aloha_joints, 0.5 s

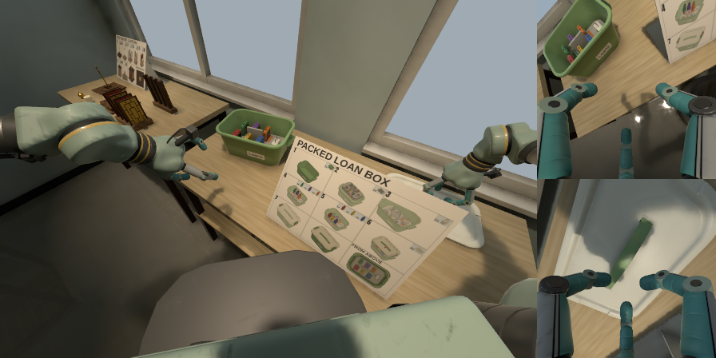R joints 103 82 -120 74 -108 87 5, 384 -648 875, 1 1 -100, -77 64 0, 42, tips 0 -31 136, 24 14 131, -24 14 131. L joints 118 49 -117 131 -120 51 -62, 477 117 1041, 43 -44 -79, -74 -67 -4, 92, tips 0 54 146, 47 -27 147, -47 -27 147. Torso joints 361. Base. Head -9 49. Camera 102 -14 1393, 65 -10 -75, -15 -99 0
[2.062, 0.861, -2.038, 2.280, -2.086, 0.898, -1.085, 0.65, 0.000, 0.054, 0.146, 0.047, -0.027, 0.147, -0.047, -0.027, 0.147, 1.797, 1.432, -2.097, 1.288, -1.883, 1.516, 0.081, 0.30, 0.000, -0.031, 0.136, 0.024, 0.014, 0.131, -0.024, 0.014, 0.131, 0.361, 0.000, 0.000, 0.000, -0.150, 0.851]

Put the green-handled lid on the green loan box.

[2.064, 0.861, -2.039, 2.280, -2.085, 0.897, -1.085, 0.65, 0.000, 0.054, 0.146, 0.046, -0.027, 0.147, -0.047, -0.027, 0.147, 1.734, 1.405, -2.118, 1.232, -1.821, 1.437, 0.093, 0.32, 0.000, -0.032, 0.133, 0.027, 0.016, 0.133, -0.027, 0.016, 0.133, 0.361, 0.000, 0.000, 0.000, -0.149, 0.851]
